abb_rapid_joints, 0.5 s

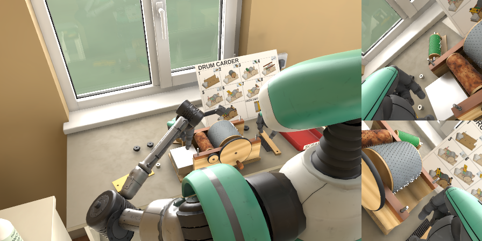R joints 43 63 -45 121 53 -67 31, 472 -204 976, -1 -1 -100, 94 33 -1, 17, tips 15 24 124, 15 69 126, 6 43 74, -10 40 66, -22 39 60. L joints 51 38 -49 118 33 -94 53, 490 113 1017, 0 1 -100, -100 1 0, 17, tips 15 -25 124, 16 -69 125, 6 -44 74, -10 -40 67, -21 -39 60. Torso joints 316. Base. Camera -215 330 1655, 77 -23 -59, -32 -95 -5
T_ROB_R: MoveAbsJ [42.8,63.0,-45.2,120.6,52.8,-66.6,30.9], vmax, fine, tool0;
T_ROB_R: g_MoveTo 17.1;
T_ROB_R: Set_thumb [14.9,24.1,124.0];
T_ROB_R: Set_index [15.0,69.1,125.7];
T_ROB_R: Set_middle [6.3,43.3,74.2];
T_ROB_R: Set_ring [-9.7,40.1,66.4];
T_ROB_R: Set_little [-21.6,38.9,59.9];
T_ROB_L: MoveAbsJ [51.4,38.4,-48.8,118.0,33.0,-93.9,53.3], vmax, fine, tool0;
T_ROB_L: g_MoveTo 16.7;
T_ROB_L: Set_thumb [15.2,-24.7,124.3];
T_ROB_L: Set_index [15.6,-69.2,125.2];
T_ROB_L: Set_middle [6.1,-43.6,74.4];
T_ROB_L: Set_ring [-10.1,-40.0,66.5];
T_ROB_L: Set_little [-20.8,-39.0,59.6];
Set_torso [315.8];
Set_base [0.0,0.0,0.0];

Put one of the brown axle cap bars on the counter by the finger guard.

T_ROB_R: MoveAbsJ [46.9,54.9,-46.3,123.7,40.9,-84.3,52.4], vmax, fine, tool0;
T_ROB_R: g_MoveTo 17.7;
T_ROB_R: Set_thumb [15.2,24.0,123.9];
T_ROB_R: Set_index [14.8,69.5,125.8];
T_ROB_R: Set_middle [6.3,43.3,74.4];
T_ROB_R: Set_ring [-9.7,40.1,66.5];
T_ROB_R: Set_little [-21.4,39.0,60.0];
T_ROB_L: MoveAbsJ [50.3,34.9,-52.0,120.3,28.4,-98.2,59.3], vmax, fine, tool0;
T_ROB_L: g_MoveTo 17.3;
T_ROB_L: Set_thumb [15.0,-24.2,124.4];
T_ROB_L: Set_index [15.1,-70.0,125.5];
T_ROB_L: Set_middle [6.3,-43.6,74.7];
T_ROB_L: Set_ring [-10.1,-40.1,66.8];
T_ROB_L: Set_little [-20.5,-39.0,59.7];
